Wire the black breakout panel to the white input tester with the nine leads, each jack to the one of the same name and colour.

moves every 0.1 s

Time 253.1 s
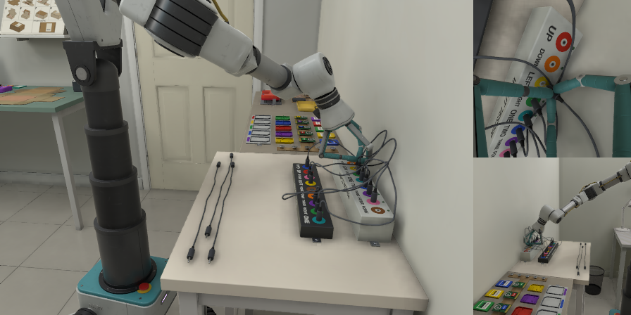C522 R588594455551586499585449486004t500495662i509503669m490504668e480503404

R496502501
R494501501500500501500
R493500501500499507500
R494499501499498515500
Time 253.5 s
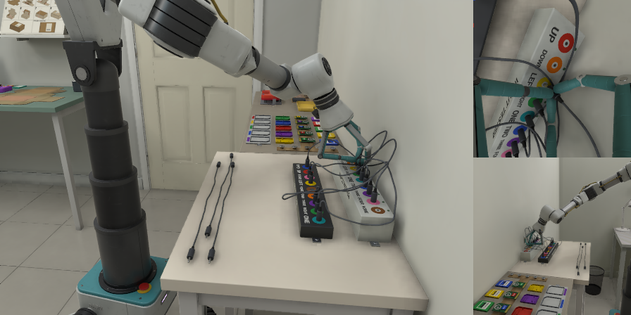C522 R586594455550586499586450487004t500495663i509504669m490504668e480503404

R496498501498498521500
R498498501497498524500t500504499m515494492
R497499502498498519500
R496500502
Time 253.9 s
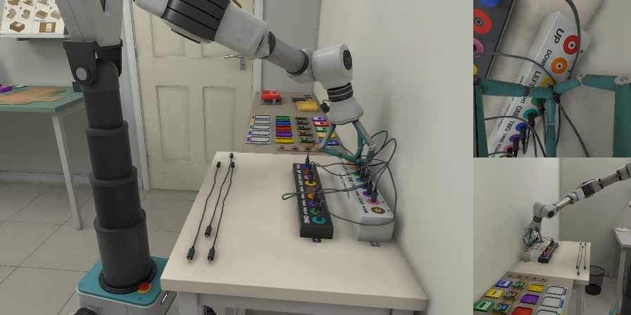C522 R585595455530595498595470489005t500495664i510504669m490504668e486497414

R496501502i485493491
R497503501
R498504501
R498504501
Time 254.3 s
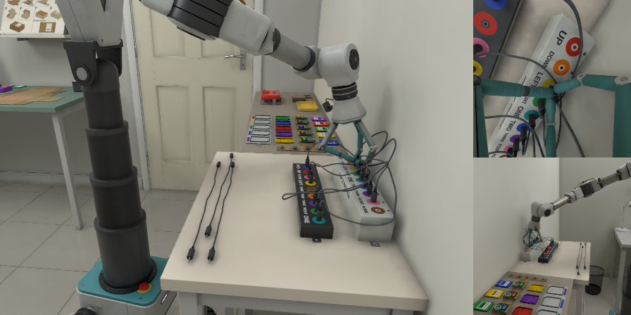C522 R584595455526597498596474490005t500495664i510504669m489504668e487496417

R498504501
hold
hold
hold
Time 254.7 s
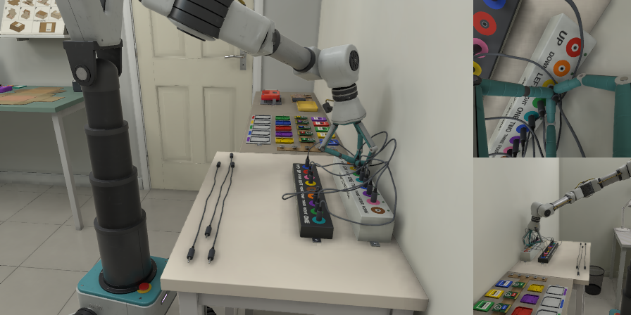C522 R584596455526597498596474490005t500495664i510504669m489504668e487497417

hold
R497502501
R497503501
R496505501
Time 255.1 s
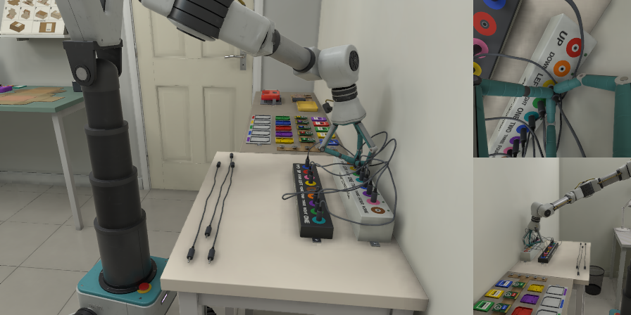C522 R584596455526597498596474490005t500495664i510504669m489504668e487497417

R496507501
R496508501
R497508500
hold
